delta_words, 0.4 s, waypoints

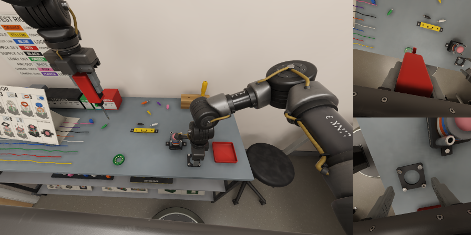R 86 598 272, 0 100 0, 3 0 100, 75. L -279 272 354, 0 100 -1, 100 0 -4, 42. Base. Camera 1518, 0 76 65, 100 0 0

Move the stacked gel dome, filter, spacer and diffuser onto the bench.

R left 24 up 69 away 24 close 5 L up 1 near 1 tipaway 0 close 10 B500500500
